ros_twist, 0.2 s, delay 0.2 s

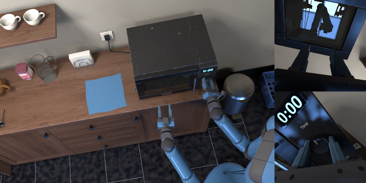R 533 -402 1005, 70 -71 0, -62 -61 -50, 41. L 638 -97 1038, 63 -78 0, 78 63 0, 49. Camera 230 422 2613, 34 -29 -89, -80 -59 -11

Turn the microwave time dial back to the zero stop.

right_twist: {linear: {x: 0.002, y: 0.002, z: 0.000}, angular: {x: 0.00, y: 0.00, z: 0.00}}
right_gripper: {position: 0.060}
left_twist: {linear: {x: 0.000, y: 0.001, z: 0.000}, angular: {x: 0.00, y: 0.00, z: 0.00}}
left_gripper: {position: 0.049}
